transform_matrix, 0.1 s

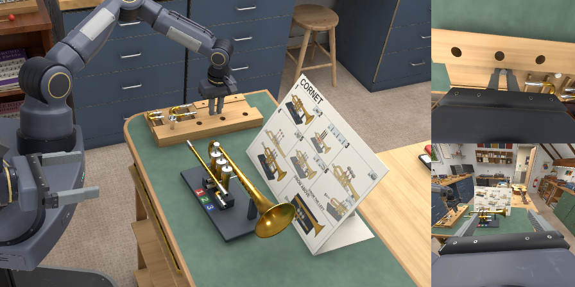R 292 -262 399, 86 48 -15, 50 -86 13, 110. L 513 434 40, -1 0 -100, -89 -45 0, 15. Base. Camera 542 -982 1130, -1 76 -65, 99 7 7
right matrix: 0.063 0.502 0.863 0.292 0.187 -0.855 0.484 -0.262 0.980 0.131 -0.148 0.399; gripper: 0.110
left matrix: 0.449 -0.893 -0.005 0.513 -0.893 -0.449 0.000 0.434 -0.002 0.005 -1.000 0.040; gripper: 0.015
base: 0.000 0.000 0.000

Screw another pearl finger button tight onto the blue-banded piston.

right matrix: 0.062 0.502 0.863 0.292 0.186 -0.855 0.484 -0.262 0.981 0.131 -0.146 0.399
left matrix: 0.555 -0.831 0.032 0.515 -0.832 -0.555 0.018 0.426 0.003 -0.037 -0.999 0.086; gripper: 0.008
